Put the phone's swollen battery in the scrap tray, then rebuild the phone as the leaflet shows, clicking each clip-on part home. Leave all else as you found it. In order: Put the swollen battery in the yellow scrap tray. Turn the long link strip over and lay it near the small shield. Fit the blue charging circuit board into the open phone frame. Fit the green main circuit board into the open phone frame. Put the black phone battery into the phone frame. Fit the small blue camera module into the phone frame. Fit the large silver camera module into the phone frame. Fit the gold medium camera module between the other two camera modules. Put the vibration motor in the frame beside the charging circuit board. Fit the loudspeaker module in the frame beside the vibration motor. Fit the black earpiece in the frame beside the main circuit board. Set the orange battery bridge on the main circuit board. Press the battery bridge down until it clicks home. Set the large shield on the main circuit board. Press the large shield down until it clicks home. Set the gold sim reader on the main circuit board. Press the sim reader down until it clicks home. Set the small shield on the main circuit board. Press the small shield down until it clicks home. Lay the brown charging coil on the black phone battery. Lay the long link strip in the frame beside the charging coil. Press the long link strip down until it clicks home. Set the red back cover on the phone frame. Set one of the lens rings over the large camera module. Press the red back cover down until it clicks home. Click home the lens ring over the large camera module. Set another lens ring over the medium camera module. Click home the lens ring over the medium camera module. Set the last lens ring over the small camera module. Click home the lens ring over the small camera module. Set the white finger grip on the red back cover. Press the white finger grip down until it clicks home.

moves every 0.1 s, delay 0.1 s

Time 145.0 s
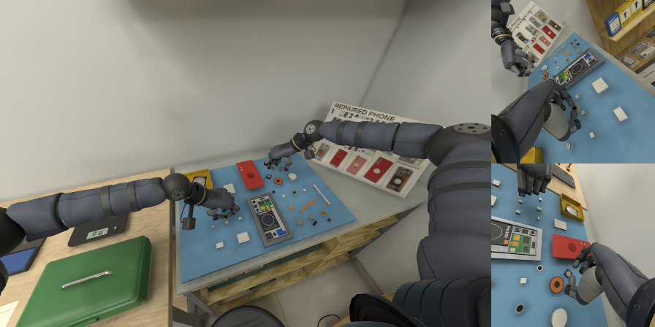C542 R532621374500600500402500520007t517531606i518563608m506543574r490540566l479539560e604546315 L483630325505600502405505469003t518466606i518441608m507456566r490459559l478459553e390567282

L543499523504499511500
L543500523504498511500e554490532
L538503520504498510500e551491525
L529504516504499508500
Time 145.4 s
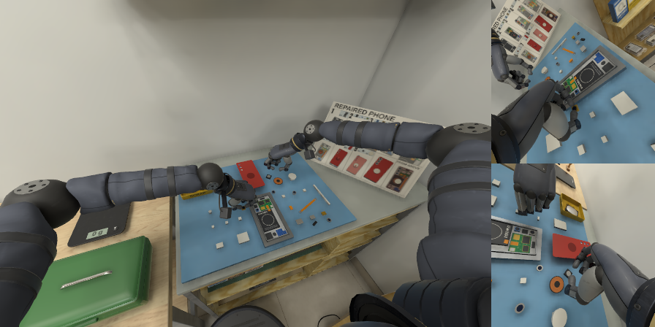C542 R532621374500600500402500520007t517531606i518563608m506543574r490540566l479539560e604546315 L499629335489599507406492467003t518466606i518441608m507456566r490459559l478459553e409564295

L521505511503500506500
L511505507502500503500
L505505503501500501500
hold
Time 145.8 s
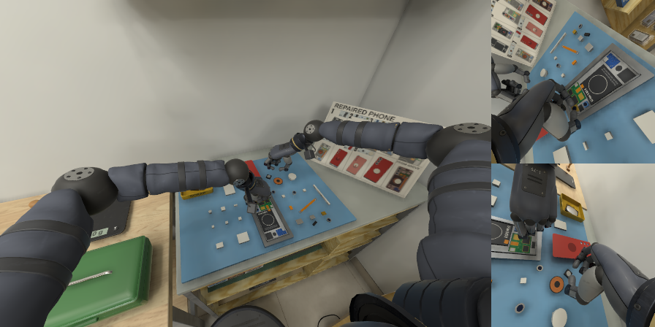C542 R532621374500600500402500520007t517531606i518563608m506543574r490540566l479539560e604546315 L509631341480597511407484466003t518466606i518441608m507456566r490459559l478459553e423563301

L501501500501500500500
hold
hold
L499504500500498500500
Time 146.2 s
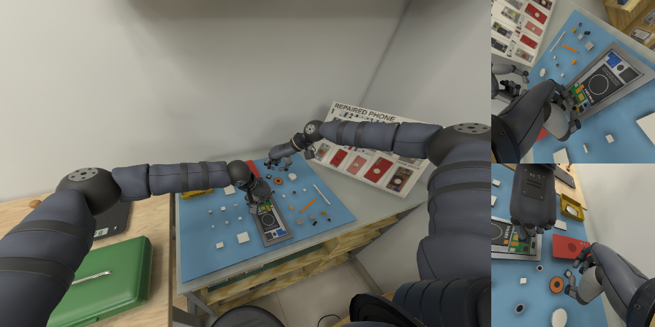C542 R532621374500600500402500520007t517531606i518563608m506543574r490540566l479539560e604546315 L509632341479597511408484465003t518466606i518441608m507456566r490459559l478459553e424563301

L498509500500497500500
L499510500
L500507500
L500505500
